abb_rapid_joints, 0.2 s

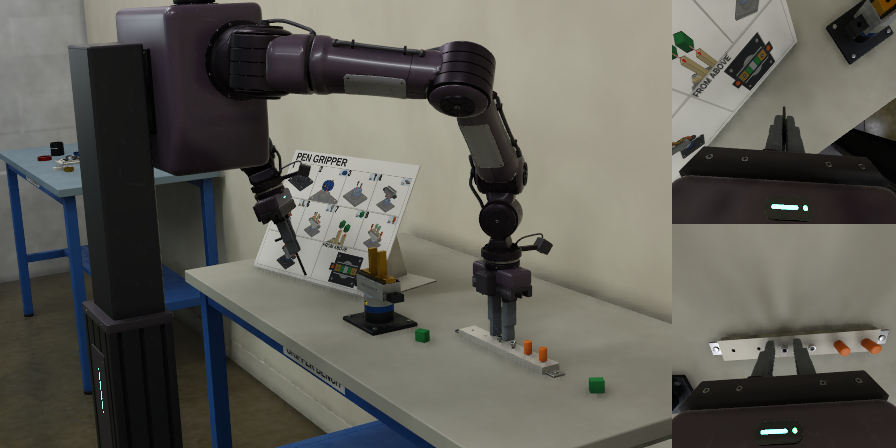R joints 84 42 -125 83 -51 0 -47, 481 -273 32, 0 0 -100, 0 -100 0, 26. L joints 79 84 -120 133 -35 -25 -100, 321 235 110, 25 -23 -94, -65 -76 1, 5. Torso joints 831. Base. Camera -551 -1636 621, 45 86 -22, 88 -47 -5
T_ROB_R: MoveAbsJ [84.2,41.5,-124.8,83.5,-51.1,-0.2,-47.0], vmax, fine, tool0;
T_ROB_R: g_MoveTo 26.0;
T_ROB_L: MoveAbsJ [78.7,84.3,-120.1,132.7,-35.3,-25.3,-100.3], vmax, fine, tool0;
T_ROB_L: g_MoveTo 4.6;
Set_torso [831.0];
Set_base [0.0,0.0,0.0];

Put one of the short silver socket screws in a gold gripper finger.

T_ROB_R: MoveAbsJ [84.1,41.6,-124.8,83.5,-51.0,-0.3,-47.0], vmax, fine, tool0;
T_ROB_R: g_MoveTo 0.0;
T_ROB_L: g_MoveTo 0.3;
Set_base [-0.1,-0.1,0.0];
